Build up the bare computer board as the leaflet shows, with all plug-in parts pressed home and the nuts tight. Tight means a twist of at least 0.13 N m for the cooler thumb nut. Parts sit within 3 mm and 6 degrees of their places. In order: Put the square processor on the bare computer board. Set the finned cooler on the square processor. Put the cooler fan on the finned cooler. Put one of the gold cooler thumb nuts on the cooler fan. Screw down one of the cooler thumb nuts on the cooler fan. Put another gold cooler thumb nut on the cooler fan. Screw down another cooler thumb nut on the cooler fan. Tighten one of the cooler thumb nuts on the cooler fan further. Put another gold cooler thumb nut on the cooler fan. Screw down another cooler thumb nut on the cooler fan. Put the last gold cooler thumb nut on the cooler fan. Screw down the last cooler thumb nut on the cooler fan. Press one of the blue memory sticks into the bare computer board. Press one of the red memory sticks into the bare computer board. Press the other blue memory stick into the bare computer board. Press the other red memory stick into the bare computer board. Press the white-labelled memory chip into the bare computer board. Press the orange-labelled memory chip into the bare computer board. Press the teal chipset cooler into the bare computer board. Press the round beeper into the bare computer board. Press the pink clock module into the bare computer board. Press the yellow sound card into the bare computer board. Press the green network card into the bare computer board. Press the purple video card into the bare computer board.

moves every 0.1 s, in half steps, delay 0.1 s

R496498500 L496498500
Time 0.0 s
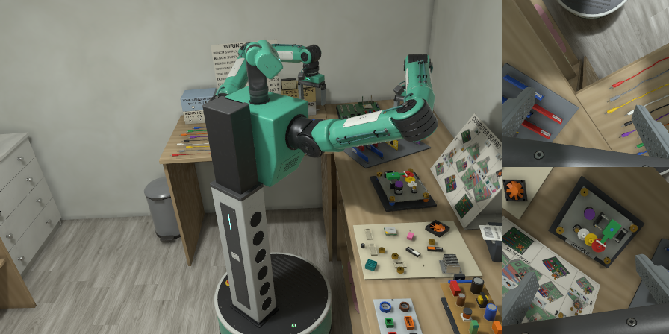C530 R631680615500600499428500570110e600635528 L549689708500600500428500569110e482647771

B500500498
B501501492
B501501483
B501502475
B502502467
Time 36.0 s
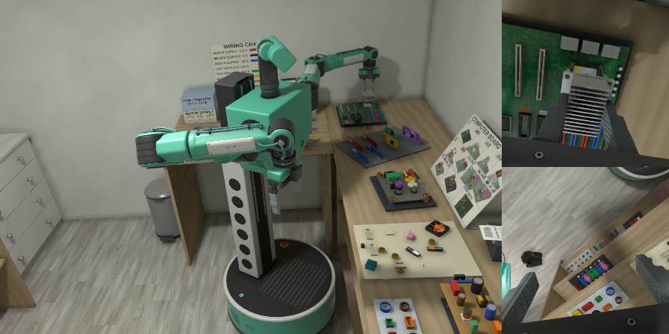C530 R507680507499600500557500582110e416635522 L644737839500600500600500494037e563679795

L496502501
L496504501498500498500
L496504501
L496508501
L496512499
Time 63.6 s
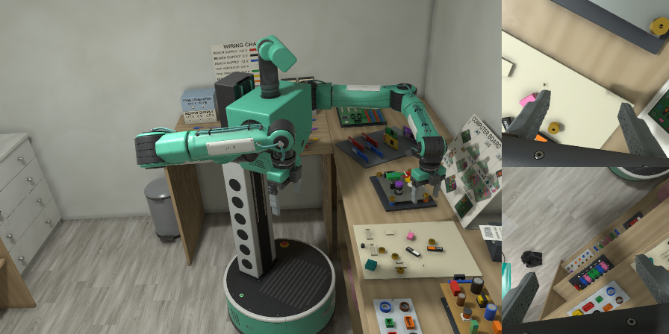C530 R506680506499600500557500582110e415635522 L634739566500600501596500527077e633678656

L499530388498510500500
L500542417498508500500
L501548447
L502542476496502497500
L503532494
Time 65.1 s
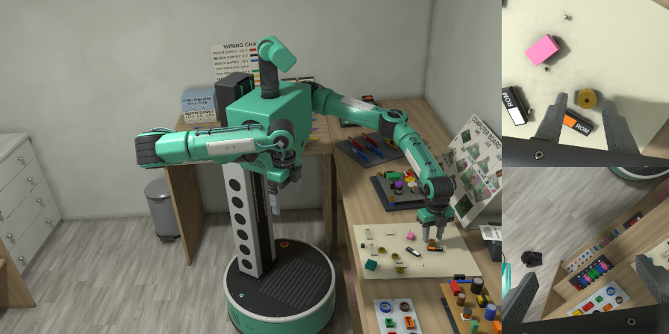C530 R506680506499600500557500582110e415635522 L632760542500600500598500520040e618690634

hold
hold
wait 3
L499498504
L499498506
hold
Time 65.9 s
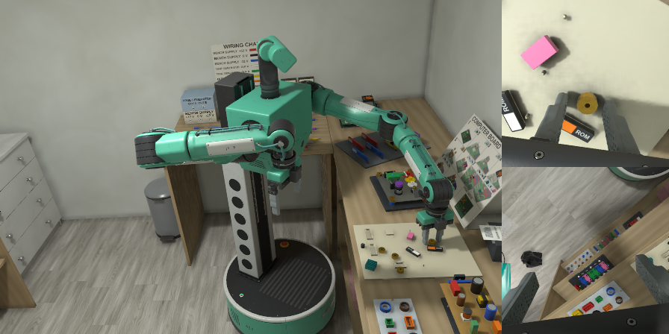C530 R506680506499600500557500582110e415635522 L632762543500600500598500520040e618691634

hold
hold
L500498502500500500479
hold
hold
L499498504498500500495
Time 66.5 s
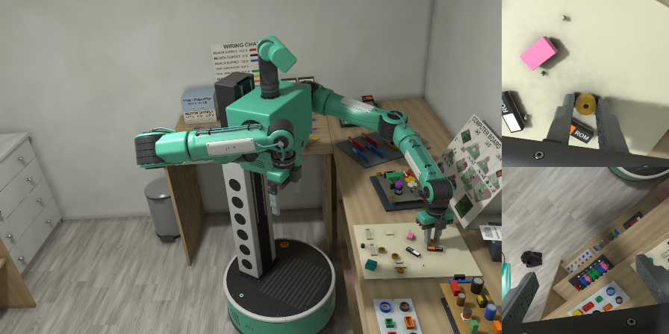C530 R506680506499600500557500582110e415635522 L632762543500600500598500520022e618691634

L499486504
L499464504
L498438510500498500500
L499414526502492500500
L500408555500484500500
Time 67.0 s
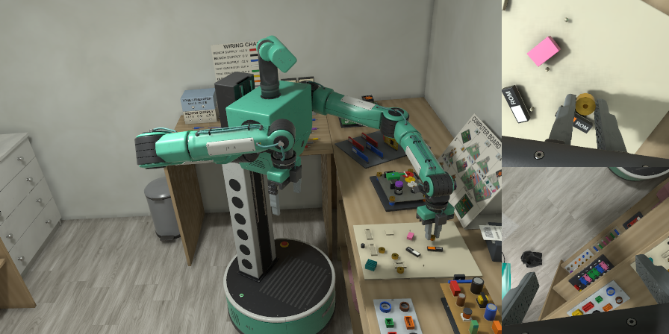C530 R506680506499600500557500582110e415635522 L632753544500600500598500521022e622685638

L501418587500472500500e556452585
L502438616500462502500e562458608
L503462635502456502500e556476622
L501482642502452502500e548490632
L501492644502450502500e537492634
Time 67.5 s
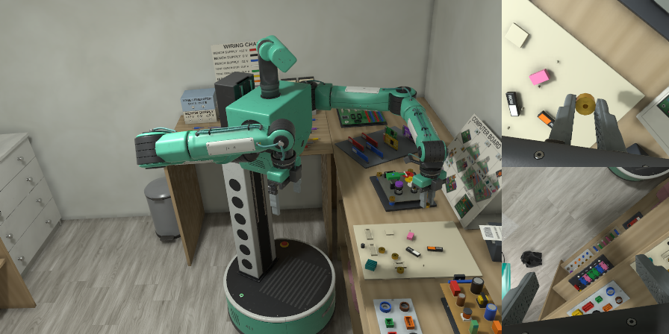C530 R506680507499600500557500582110e415635522 L632737568501600499589499546022e635676661

L501498646502446502500e527498635
L501500646502444502500e517500637
L501500646502440502500e506500637
L501500646502438500500e496500639
L501500646502434500500e485500642
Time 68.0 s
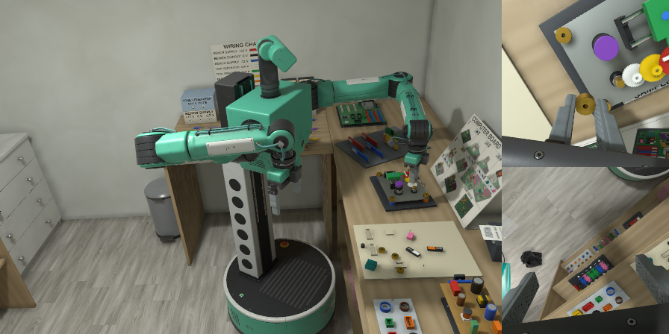C530 R506680507499600500557500582110e415635522 L633736610501600499550500587022e641675706

L503500647502432502500e473504641
L503500645502428502500e462500637
L501500644502426500500
L501498644502422500500
L501498646502420500500
